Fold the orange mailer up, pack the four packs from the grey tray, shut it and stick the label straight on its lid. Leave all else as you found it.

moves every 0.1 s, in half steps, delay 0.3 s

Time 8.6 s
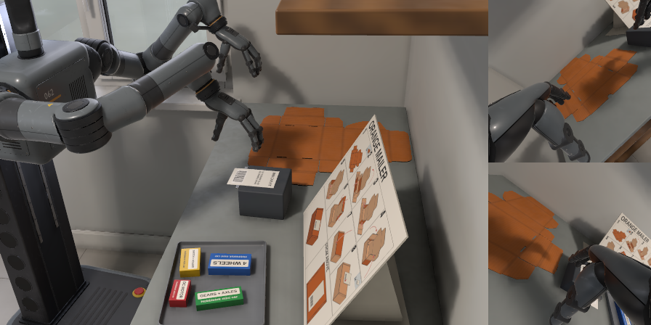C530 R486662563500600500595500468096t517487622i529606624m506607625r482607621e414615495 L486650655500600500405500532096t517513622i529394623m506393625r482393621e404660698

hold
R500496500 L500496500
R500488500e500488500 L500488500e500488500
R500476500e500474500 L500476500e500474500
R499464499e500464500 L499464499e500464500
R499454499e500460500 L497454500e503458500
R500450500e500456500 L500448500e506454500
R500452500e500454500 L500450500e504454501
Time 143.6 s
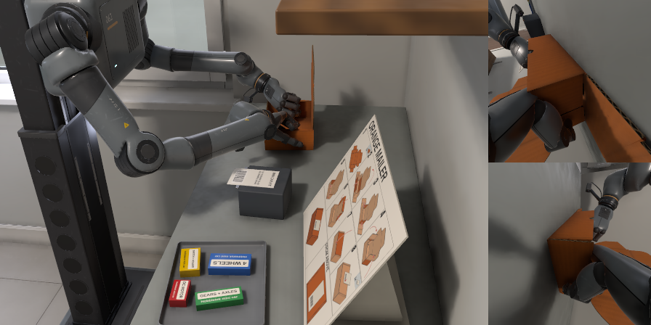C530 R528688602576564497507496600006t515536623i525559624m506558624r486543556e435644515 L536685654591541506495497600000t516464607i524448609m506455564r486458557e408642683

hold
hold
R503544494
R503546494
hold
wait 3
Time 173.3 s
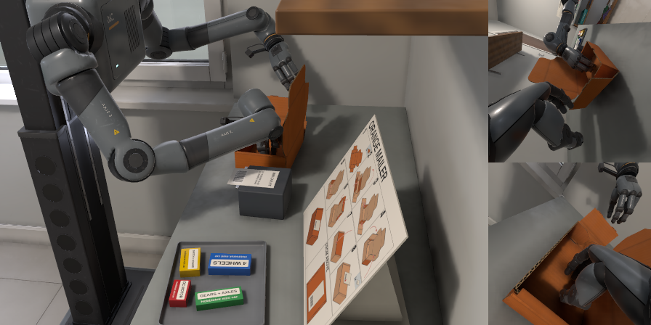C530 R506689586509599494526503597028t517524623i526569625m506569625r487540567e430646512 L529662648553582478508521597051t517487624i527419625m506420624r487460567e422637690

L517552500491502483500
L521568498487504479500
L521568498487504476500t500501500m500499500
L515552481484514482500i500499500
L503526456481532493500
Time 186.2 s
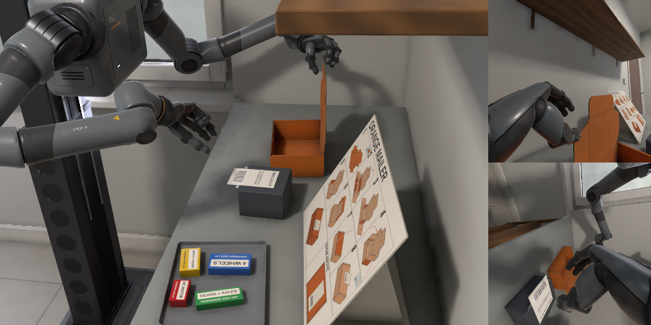C530 R468650539570571494508500600052t517513624i527581624m506581625r487540567e360612474 L549639630500550413428560535034t517478623i526428625m506428625r487460567e446643671

hold
hold
R499500499
R499502499
L499500499
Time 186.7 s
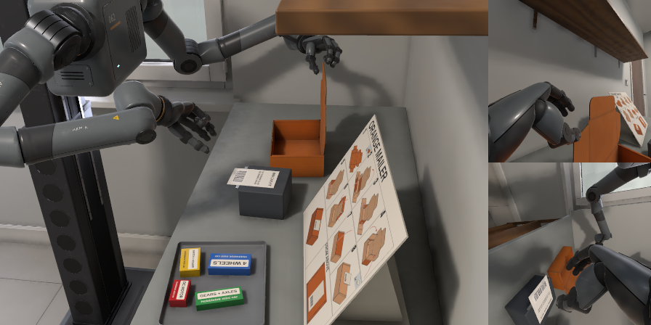C530 R468650539570571494508500600052t517513624i527581624m506581625r487540567e360612474 L549639630500550413428560534034t517478623i526428625m506428625r487460567e446643671

hold
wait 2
R500498500
R504496498503500497500
R513490498505502494500
R520484497510506493500e499506501
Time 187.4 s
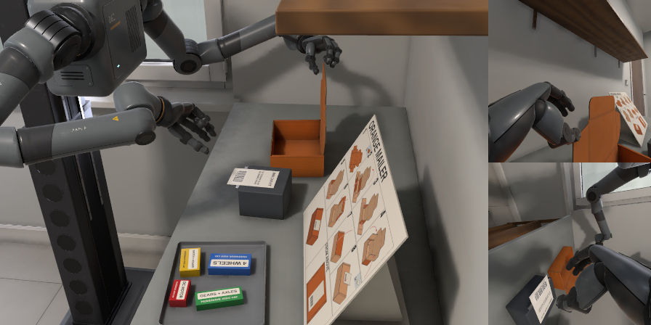C530 R468651539570571494508500600052t517513624i527581624m506581625r487540567e360612474 L549639630500550413428560534034t517478623i526428625m506428625r487460567e446643671

R527476492514508488500e497504503
R535470483518512484500e495506506
R543464475519516480500e495510509
R550458462521522478500e495514511 L500498500
R554452446521528475500e493514513
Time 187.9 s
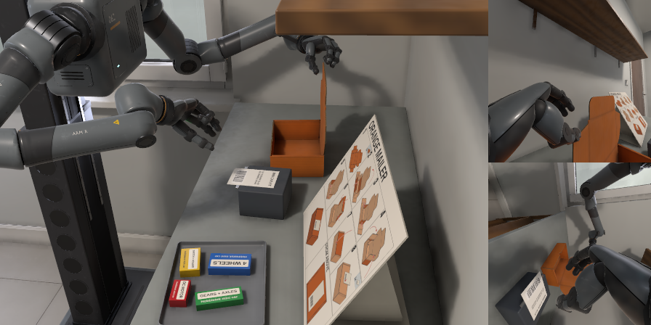C530 R473646538575566497512491599052t517513624i527581624m506581625r487540567e359613475 L549640630500550413428560534034t517478623i526428625m506428625r487460567e446643671

R557450428519534474500e493516513
R558450406518542473500e495518514
R556452385515550473500e498520514
R547458363511556474500e496524516
R535466346506562479500e499522516
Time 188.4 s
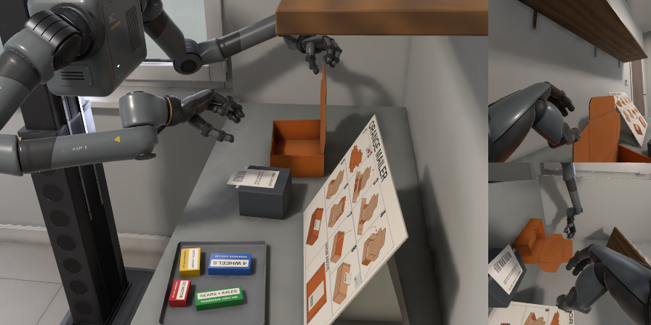C530 R488633523586549487532468589052t517513624i527581624m506581625r487540567e359617478 L549639630500550413428560534034t517478623i526428625m506428625r487460567e446643671

R519478331501568487500e503522514
R501504313497576503500e507522513
R478522322498574514500e510526512
R459540340498570528500e512524511
R441562359501564542500e516524509
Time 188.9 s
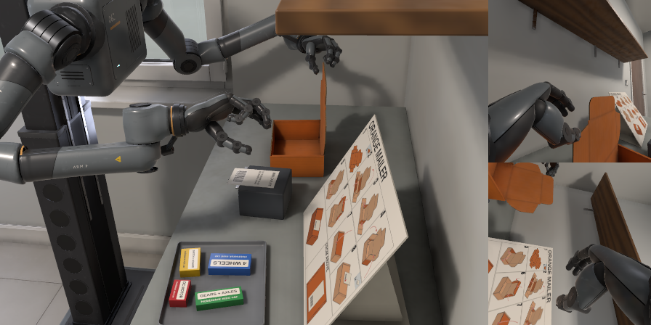C530 R498623481574537444567454558052t517513624i527581624m506581625r487540567e359622481 L549639630500550413428560534034t517478623i526428625m506428625r487460567e446643671

R428580387504552556500e516522509
R420590419510536568500e517522508
R417596449518520574500e517518505
R420592477525504576500e517514502
R426580499529488571500e516512501
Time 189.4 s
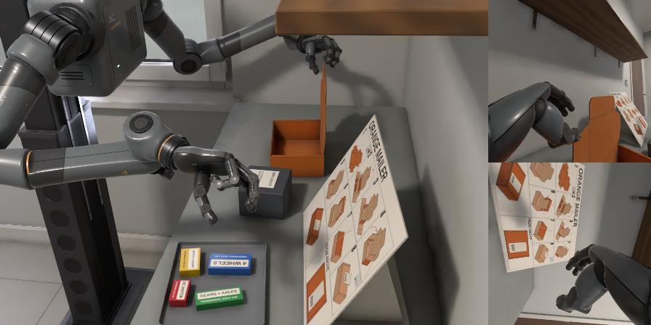C530 R482639441517554417598487511052t517513624i527581624m506581625r487540567e363628483 L549639630500550413428560534034t517478623i526428625m506428625r487460567e446643671

R438566513531472563500e513508498
R451552523535458553500e511504497
R461536527536450540500e508502497
R473524529535444527500e506500497
R482514530533442517500e505498494
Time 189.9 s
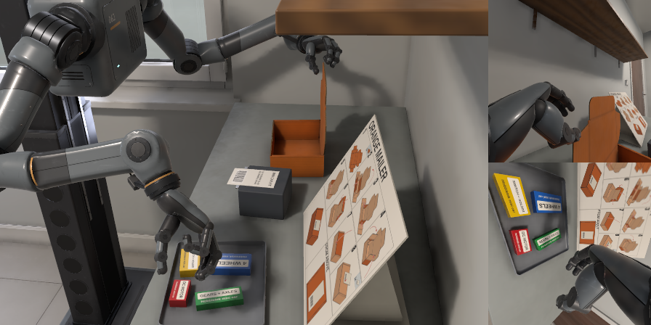C530 R461662438483570431586545525052t517513624i527581624m506581625r487540567e366630484 L549639630500550413428560534034t517478623i526428625m506428625r487460567e446643671

R491504530533442506500e505496494
R498494531530442498500e503496494
R502486532528442491500e501496496
R504482531525446485500
R504478531524450481500
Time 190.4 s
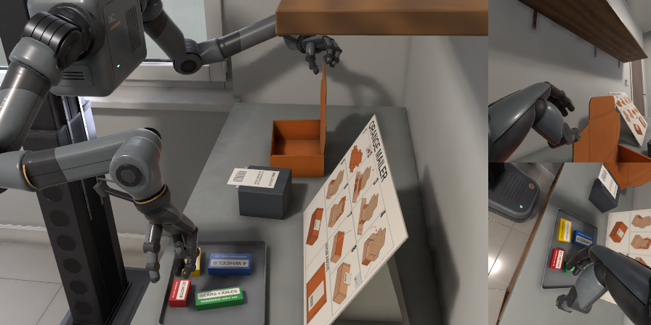C530 R456668447501587450549543576052t517513624i527581624m506581625r487540567e366630483 L549639630500550413428560534034t517478623i526428625m506428625r487460567e446643671

R505476530519454480500
R506474528518460478500e500496494
R506476525515464478500e500494494
R505476521512470481500e500496497
R505478518511476483500e501498499
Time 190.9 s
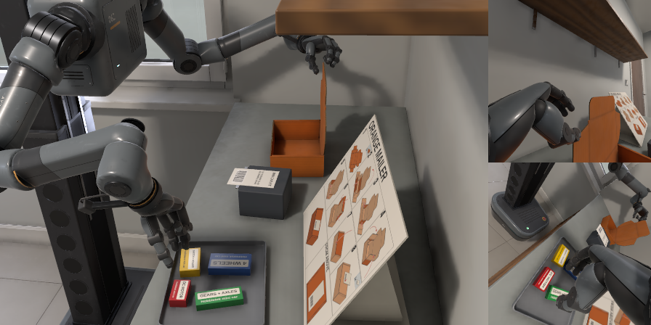C530 R458662457533592477511520597052t517513624i527581624m506581625r487540567e366629482 L549639630500550413428560534034t517478623i526428625m506428625r487460567e446643671

R503482514508480486500e500500497
R502486510505486489500e500498497
R502492504503492494500
hold
R500500500501500499500
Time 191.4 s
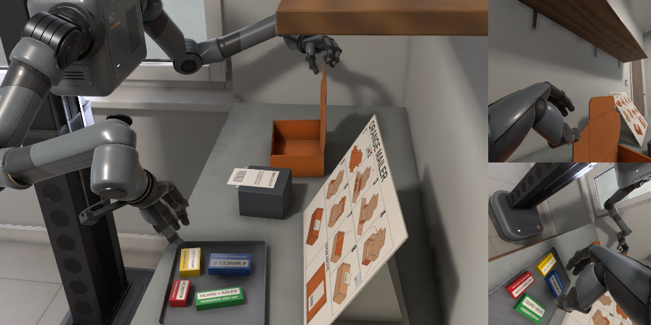C530 R459657463551586497489511599052t517513624i527581624m506581625r487540567e366628482 L549639630500550413428560534034t517478623i526428625m506428625r487460567e446643671

hold
hold
R529514475501500520500
R558530453502498538500e590446420
R565542443503500541500e605442424
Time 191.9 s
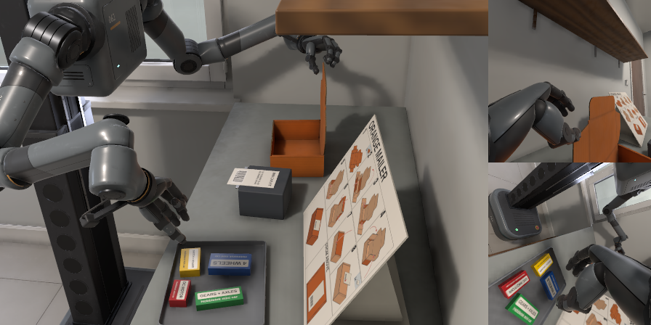C530 R460656463553585499487510599052t517513624i527581624m506581625r487540567e366628482 L549639630500550413428560534034t517478623i526428625m506428625r487460567e446643671

R558550447502502538500e609462452
R550560456502500535500e614470470
R540562464501500531500e610480486
R523540478499500518500
R510514493
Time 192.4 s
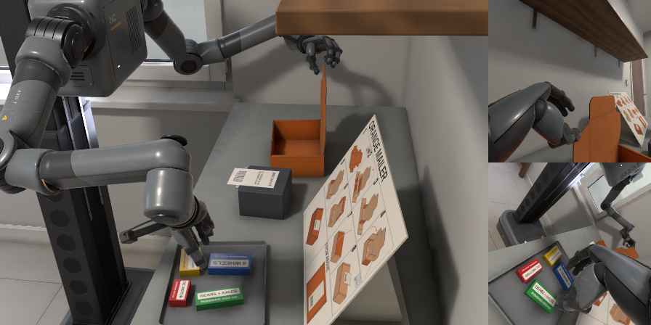C530 R473667451523597502484502599052t517513624i527581624m506581625r487540567e395617466 L549640630500550413428560534034t517478623i526428625m506428625r487460567e446643671

hold
hold
hold
hold
hold
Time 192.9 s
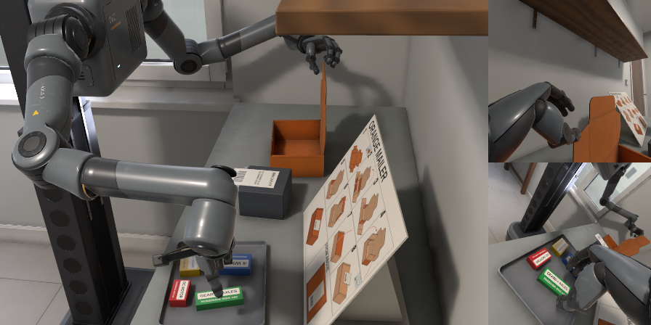C530 R476674447512599502484500599052t517513624i527581624m506581625r487540567e404616466 L549639630500550413428560534034t517478623i526428625m506428625r487460567e446643671

R501500501
hold
hold
hold
R502518513500502500500
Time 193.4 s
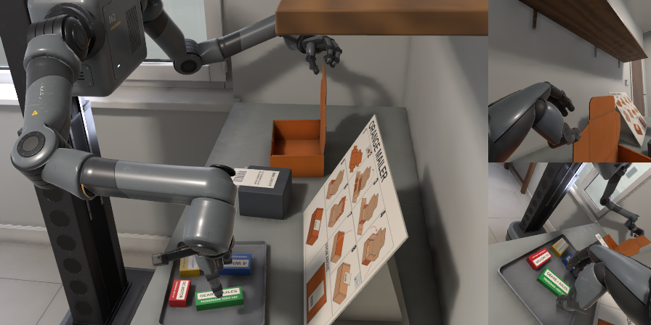C530 R476674447512599502484500599052t517513624i527581624m506581625r487540567e404616466 L549639630500550413428560534034t517478623i526428625m506428625r487460567e446643671

R504536525
R502544521500502500500
R502544510
R500548506
R500544500
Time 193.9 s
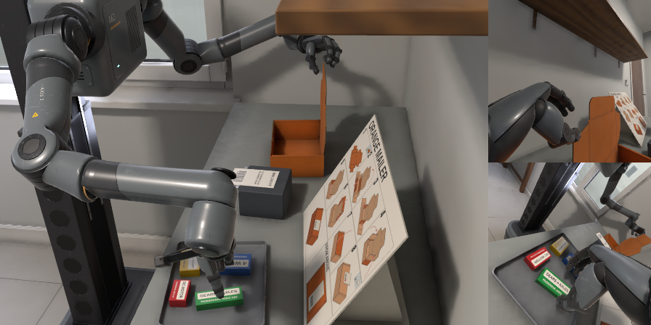C530 R477679451512599502485500599052t517513624i527581624m506581625r487540567e403619468 L549639630500550413428560534034t517478623i526428625m506428625r487460567e446643671

R500528500
hold
R499500501
Rt500504500i500497501m500497500
Rt500509500i499491501m500491500
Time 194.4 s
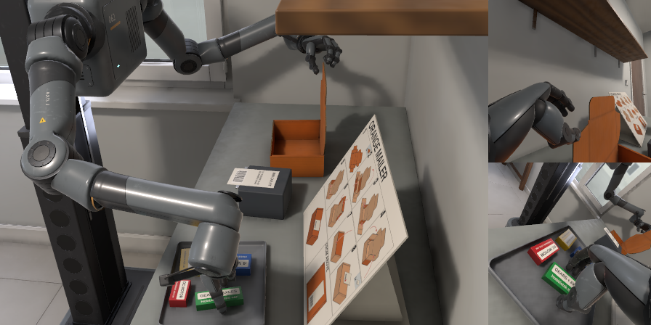C530 R477689451512599502486500599052t517513624i527581624m506581625r487540567e405622470 L549639630500550413428560534034t517478623i526428625m506428625r487460567e446643671

Rt500513500i499488500m500488500
Rt500511500i499488500m500488500
Rt500502499i500498499m500498499
Rt501508498i500497499m500496498r500500498
Rt501516496i500494498m500494497r500500497
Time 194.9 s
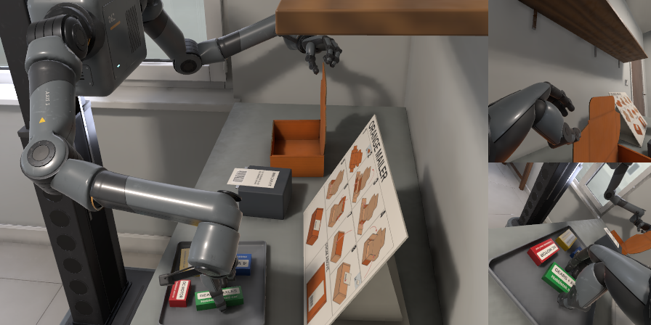C530 R477689452512599502486500599034t517522624i526573625m506572625r487540567e405622470 L549639630500550413428560534034t517478623i526428625m506428625r487460567e446643671

Rt502519495i499492498m500492497
Rt501518496i499491498m500490497r500500497
Ri499490498r500500497
hold
Rr500500497
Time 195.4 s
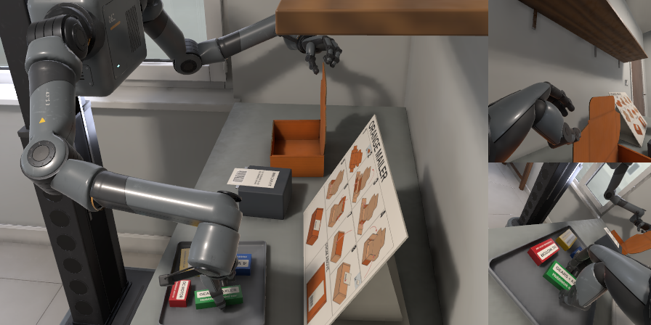C530 R477689451512599502486500599031t517524623i526571624m506571624r487541564e405622470 L549639630500550413428560534034t517478623i526428625m506428625r487460567e446643671

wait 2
Ri499492498r500501497
hold
R499500499
hold
Rt502518495r500501499
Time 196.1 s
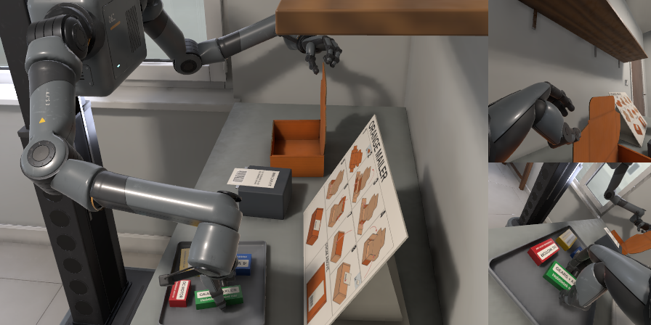C530 R477689451512599502486500599031t516523623i526571624m506571624r487541558e405622470 L549639630500550413428560534034t517478623i526428625m506428625r487460567e446643671

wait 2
R500478500
R500452500
R500416500
R504392507500502500500
R524404542500504500500
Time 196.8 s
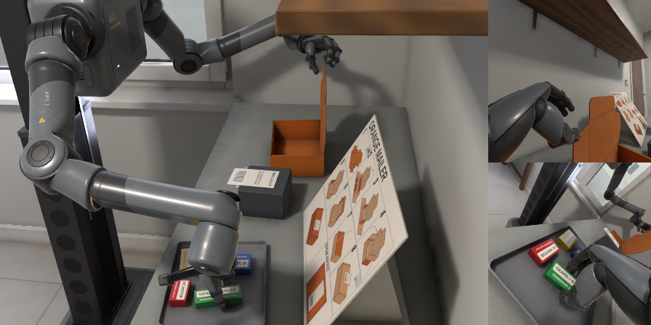C530 R477686451512599502486500599031t517524623i526571624m506571624r486543556e403621468 L549639630500550413428560534034t517478623i526428625m506428625r487460567e446643671

R545436584501506501500
R563460620501506501500e519510507
R569476640501506501500
R562488638500508500500
R553496633501508499500
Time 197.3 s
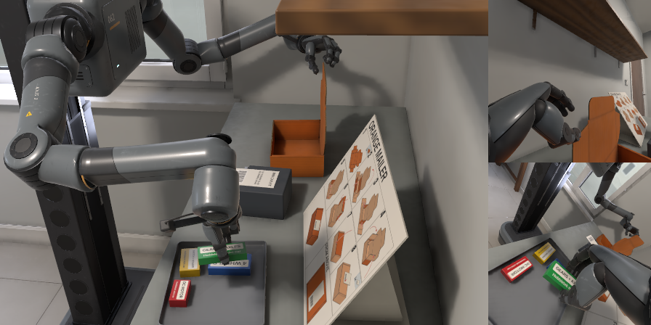C530 R483664464512599501489501599031t517524623i526571624m506571624r486542556e402618467 L549639630500550413428560534034t517478623i526428625m506428625r487460567e446643671

R547500630501508499500
R547500630501508499500
R546502629501508499500
R548502633501508499500
R546502632501508499500
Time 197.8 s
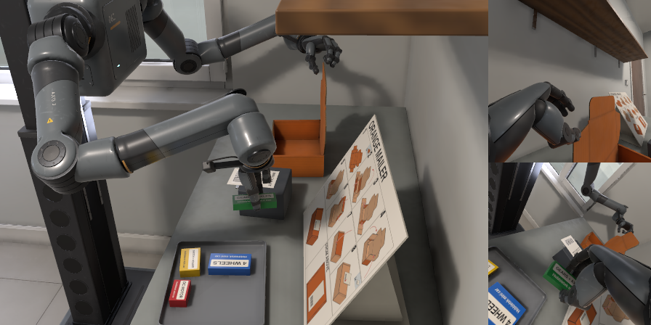C530 R499662500511599500496501600031t517524623i526571624m506571624r486542556e413625473 L549639630500550413428560534034t517478623i526428625m506428625r487460567e446643671

R546502632501508499500
R545502630500508497500
R542504630500506497500
R539508630501504499500
R538510632
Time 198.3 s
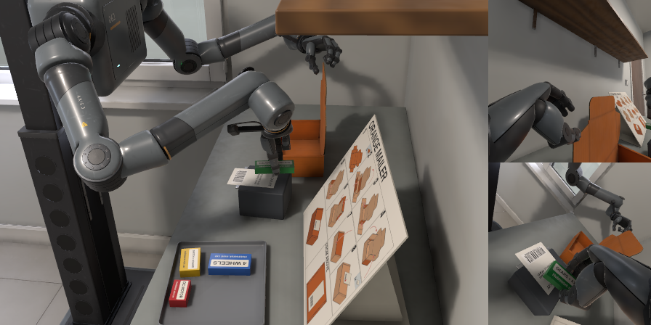C530 R511662536511599499504500600031t517524623i526571624m506571624r486542556e429631485 L549639630500550413428560534034t517478623i526428625m506428625r487460567e446643671

R533514633499502499500
R529516635
R526520635500502497500
R523520630
R517518610501502499500
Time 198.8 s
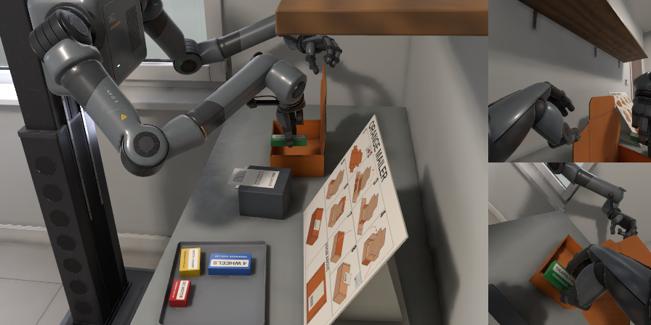C530 R521665572511599499507501600031t517524623i526571624m506571624r486542556e446632504 L549639630500550413428560534034t517478623i526428625m506428625r487460567e446643671

R511514582e531482546
R507508542e520484516
R505504510500500497500e506494503
hold
hold
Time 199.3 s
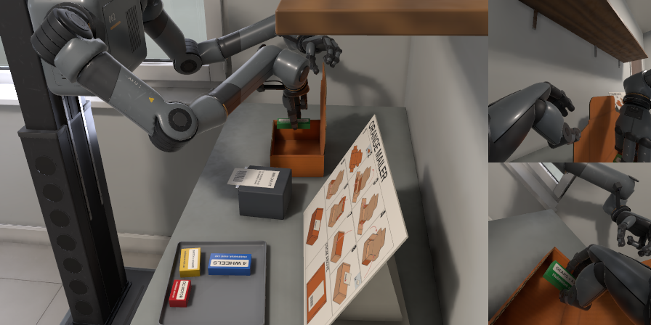C530 R526669601511599499508501600031t517524623i526571624m506571624r486542556e455629520 L549640630500550413428560534034t517478623i526428625m506428625r487460567e446643671

hold
hold
R503526500e505492494
R504552501e506492497
R504562501e499502504
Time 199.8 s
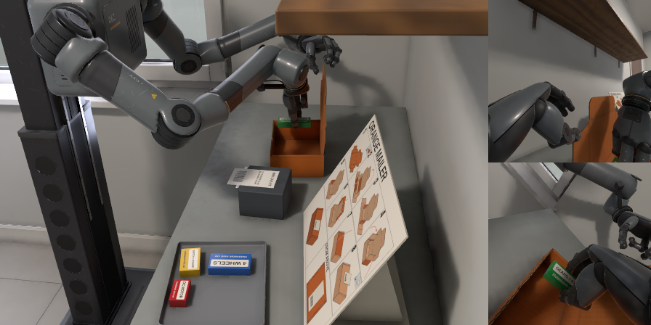C530 R526669601512599499508500600031t517524623i526571624m506571624r486542556e455629520 L549639630500550413428560534034t517478623i526428625m506428625r487460567e446643671

R503560503
R500560500
R497558500t502514497i500494499m500493498
R499534501t500505499i500498499m500497499
R500510500t500499500i500501500m500501500
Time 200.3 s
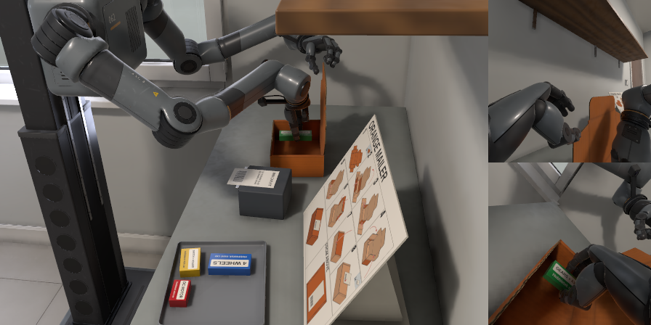C530 R527683601512599499508501600031t517524623i526571624m506571624r486542556e455629521 L549639630500550413428560534034t517478623i526428625m506428625r487460567e446643671

Rt500499500i500501500
Rt500499500i500502500m500502500
Rt500498500i500503500m500503500
Rt500495500i501506500m500505500r500499502
Rt500495500i501507501m500506500r500499505
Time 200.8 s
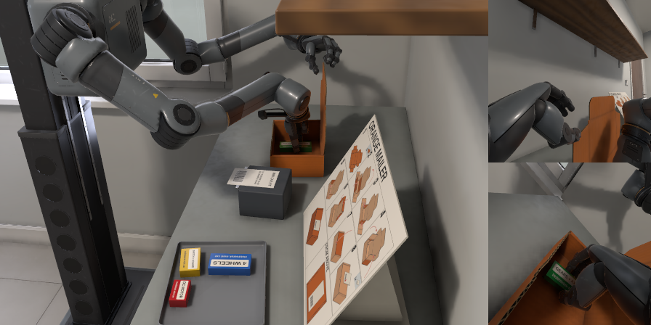C530 R527689602512599499508500600035t517521623i526572624m506572624r486543556e454630523 L549639630500550413428560534034t517478623i526428625m506428625r487460567e446643671

Rm500505500r500499505
Ri500505501r500499505
R500502500r500499505
Ri500504500r500499505
hold
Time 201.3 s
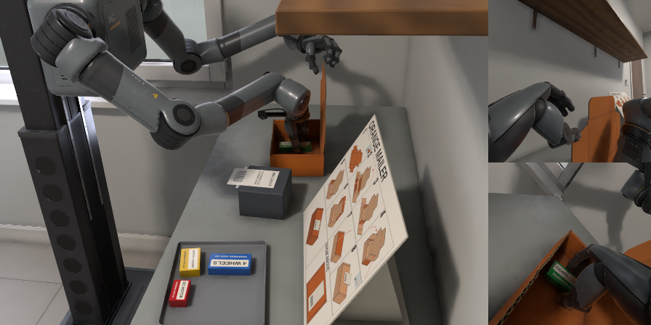C530 R527689602512599499508500600046t516516623i526578625m506579624r487541562e454630523 L549639630500550413428560534034t517478623i526428625m506428625r487460567e446643671

hold
Ri500502500m500499500
R500498500
R500474500i500501500
R500442500t500496500i500503500m500503500
R496408493t500490500i501507500m500509500
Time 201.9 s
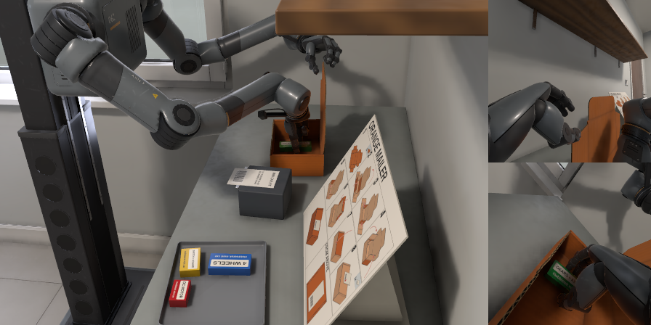C530 R527689602512599499508500600047t516516623i527581625m506578624r487540566e454630523 L549639630500550413428560534034t517478623i526428625m506428625r487460567e446643671

R488394483t500488500i501509500m500511500
R488420458i501506500m500509500
R487456427
R484476391
R479482365
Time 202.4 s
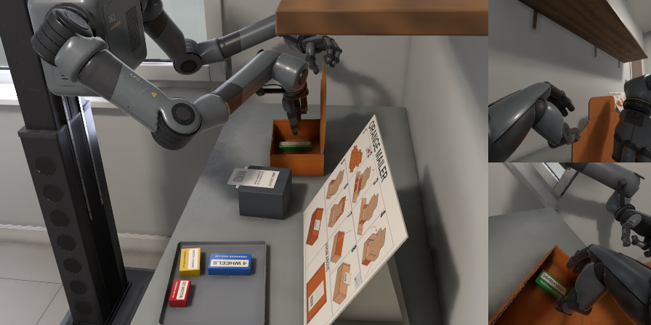C530 R525668597513599499508500600067t516505623i527590625m506588624r487540566e455627514 L549639630500550413428560534034t517478623i526428625m506428625r487460567e446643671

R472486347
R469490338
R466494347
R462496357
R457498365
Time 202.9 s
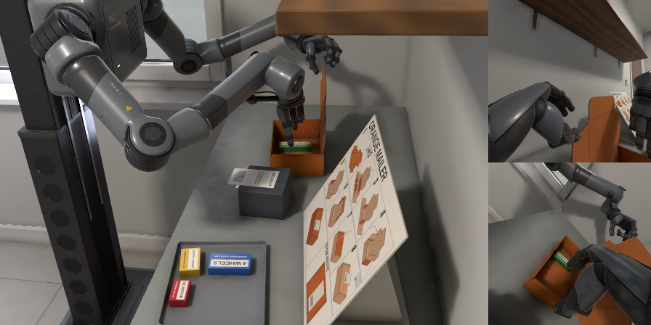C530 R519663561513599499508500600070t516504623i527590625m506590624r487540566e441626489 L549639630500550413428560534034t517478623i526428625m506428625r487460567e446643671

R450498373
R443498377
R440500377
R436500379500502503500
R432500380
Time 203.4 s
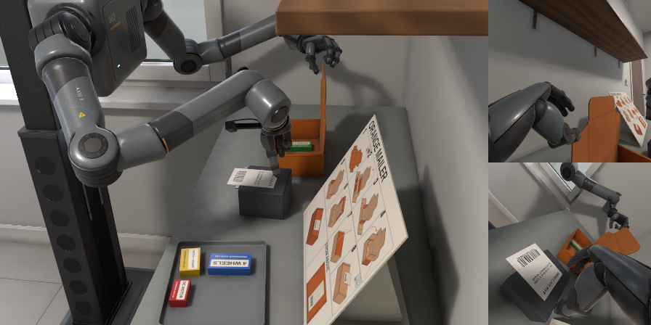C530 R506662525513599499508500600070t516504623i527590625m506590624r487540566e419621472 L549639630500550413428560534034t517478623i526428625m506428625r487460567e446643671

R429500383
R427500385
R428500387
R428504387
R428512393500500500500
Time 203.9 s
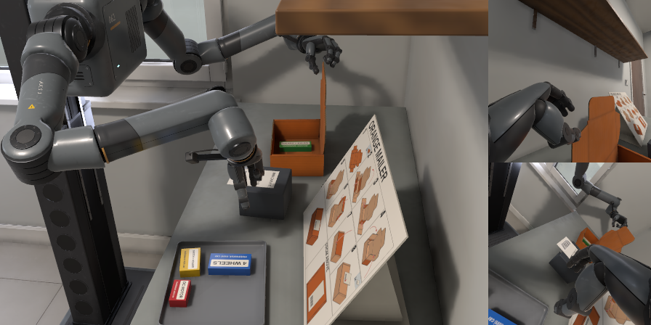C530 R488661494512599499509500600070t516504623i527590625m506590624r487540566e396611463 L549639630500550413428560534034t517478623i526428625m506428625r487460567e446643671

R425524396
R422538399
R421548406e463494507
R431548421e472496506
R446538441
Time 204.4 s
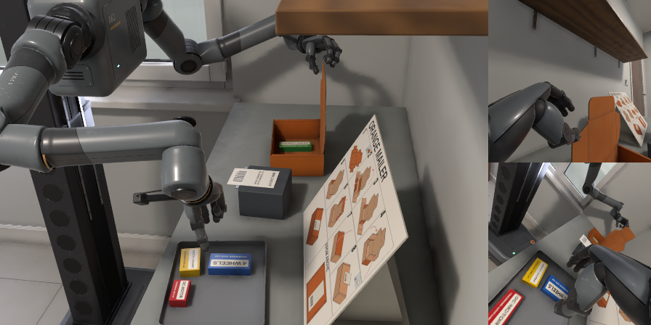C530 R468666465513599499509500600070t516504623i527590625m506590624r487540566e380605463 L549639630500550413428560534034t517478623i526428625m506428625r487460567e446643671

R471522470
R491506492
R499500499
hold
R500504500
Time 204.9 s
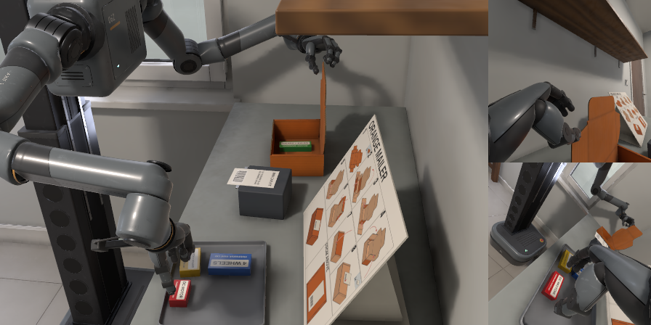C530 R457674452512599499509500600070t516504623i527590625m506590624r487540566e376605464 L549639630500550413428560534034t517478623i526428625m506428625r487460567e446643671

R499520504500502500500
R497536509
R497544509500502500500
R500544506500502500500
R500544503
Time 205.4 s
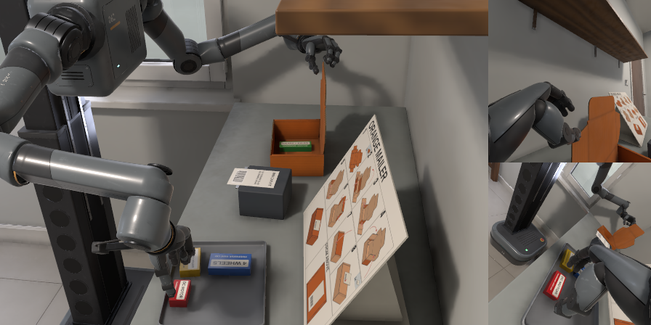C530 R456678453512599499509500600070t516504623i527590625m506590624r487540566e376607465 L549639630500550413428560534034t517478623i526428625m506428625r487460567e446643671

R499542501
R499526501
hold
R500500500
Rt500505500i500497500m500497500
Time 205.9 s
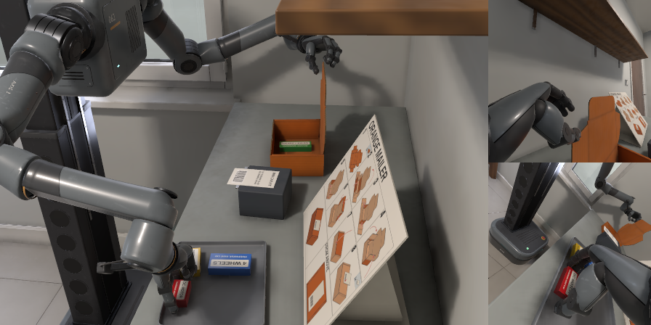C530 R456689454512599499510500599070t516504623i527590625m506590624r487540566e378612467 L549639630500550413428560534034t517478623i526428625m506428625r487460567e446643671

Rt500510500i499491500m500492500
Rt500513500i499488500m500488500
Rt500506500i499489500m500489500
Rt501500500i500499500m500499500
Rt501508500i500498500m500499500r500500499
Rt501518499i500496500m500496499r500500497
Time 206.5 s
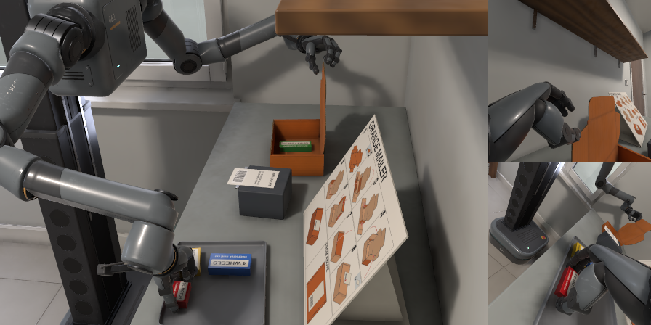C530 R456689454512599499510500599055t516511623i527582625m506583625r487540566e378612467 L549639630500550413428560534034t517478623i526428625m506428625r487460567e446643671

Rt501523497i499492499m500492498
Rt501520497i499491499m500491498r500500497
Rt502521497i499489499m500489498r500500497
Rt502520497
Rr500500497
